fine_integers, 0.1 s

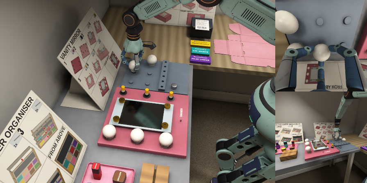R 593 -188 56, 0 -1 -100, 54 84 0, 42, tips 0 -28 146, 26 16 146, -24 14 146. Base. Camera 407 822 841, 12 -72 -68, -99 -17 1
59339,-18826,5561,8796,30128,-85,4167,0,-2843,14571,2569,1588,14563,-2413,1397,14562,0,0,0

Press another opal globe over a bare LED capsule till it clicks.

59492,-17252,8461,8794,30136,-87,2667,0,-455,13526,-220,-212,12993,322,-140,13021,-2,1,0
